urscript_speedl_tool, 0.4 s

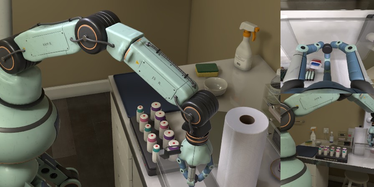R 148 936 887, 0 100 0, 27 0 96, 22, tips 0 -19 146, 16 9 146, -16 10 146. Base. Camera 1101, 0 58 81, 100 0 0

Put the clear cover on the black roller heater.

speedl(in_tool([0.087, 0.141, -0.113, 0.00, 0.00, 0.00]), a=5)
rq_move(243)
set_thumb([0.000, 0.000, 0.000])
set_index([0.000, 0.000, 0.000])
set_middle([0.000, 0.000, 0.000])
set_base([0.000, 0.000, 0.000])
